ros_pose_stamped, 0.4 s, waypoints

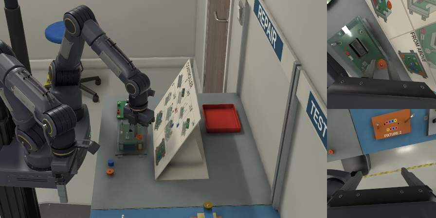R 251 -497 1065, 0 0 -100, 0 -100 0, 110. L 401 -64 925, 0 0 -100, 86 -51 0, 33. Base. Camera 596 -1493 2002, -6 83 -55, 100 7 0
right_pose: {position: {x: 0.2511, y: -0.4973, z: 1.0655}, orientation: {x: -1.000, y: 0.000, z: 0.000, w: 0.000}}
right_gripper: {position: 0.1100}
left_pose: {position: {x: 0.4015, y: -0.0637, z: 0.9248}, orientation: {x: 0.870, y: 0.493, z: 0.002, w: 0.001}}
left_gripper: {position: 0.0330}
base: {forward: 0.0000, left: 0.0000, turn_left: 0.000}

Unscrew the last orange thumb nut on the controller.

right_pose: {position: {x: 0.2511, y: -0.4974, z: 1.0654}, orientation: {x: -1.000, y: 0.000, z: -0.001, w: 0.000}}
left_pose: {position: {x: 0.4013, y: -0.0636, z: 0.9245}, orientation: {x: 0.999, y: 0.035, z: 0.001, w: 0.001}}
base: {forward: 0.0002, left: -0.0002, turn_left: 0.000}
